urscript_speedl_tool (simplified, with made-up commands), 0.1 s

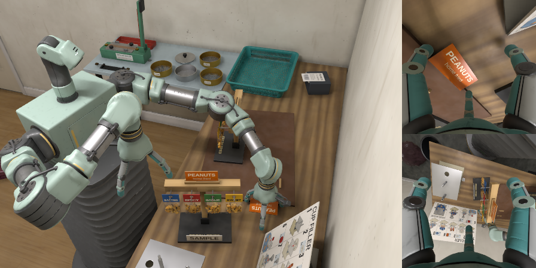R -214 768 682, 0 100 0, 58 0 81, 142, tips 0 -82 147, 71 41 147, -71 41 147. L 177 1162 820, -1 100 -2, -20 -2 -98, 140, tips 0 78 147, 68 -39 147, -68 -39 147. Base. Camera 1950, -4 68 74, 100 5 0

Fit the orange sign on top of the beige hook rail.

right: speedl(in_tool([0.000, 0.000, 0.000, 0.00, 0.00, 0.00]), a=5)
right: rq_move(0)
right: set_thumb([0.000, 0.000, 0.000])
right: set_index([0.000, 0.000, 0.000])
right: set_middle([0.000, 0.000, 0.000])
left: speedl(in_tool([0.001, 0.006, 0.033, 0.00, 0.00, 0.00]), a=5)
left: rq_move(3)
left: set_thumb([0.000, 0.000, 0.000])
left: set_index([0.000, 0.000, 0.000])
left: set_middle([0.000, 0.000, 0.000])
set_base([0.000, 0.000, 0.00])
